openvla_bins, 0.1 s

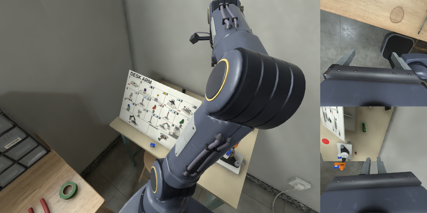R 234 -149 588, 27 48 83, 25 -87 42, 19. L -444 580 121, 0 67 74, 41 -68 61, 110. Base. Camera 715, 0 -67 -74

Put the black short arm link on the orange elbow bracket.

122 120 148 133 137 147 44 128 128 128 128 128 128 255 128 128 128
